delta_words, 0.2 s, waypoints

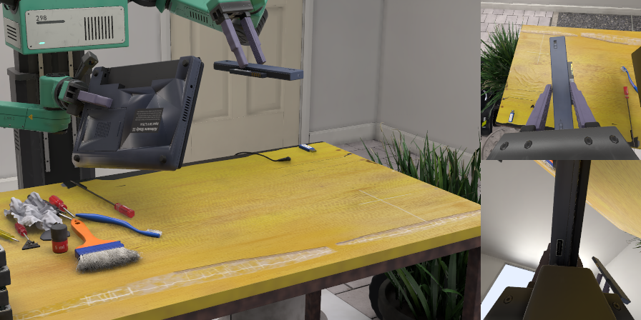R -237 330 1423, 66 -4 -75, 69 45 57, 27. L 23 256 1508, 37 84 -41, -75 0 -67, 37. Camera 1230, 0 29 96, 100 -1 0

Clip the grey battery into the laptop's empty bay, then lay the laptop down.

R left 2 up 1 near 11 tipnear 11 cw 1 tipleft 11 close 27 L left 41 up 6 near 6 ccw 1 close 36
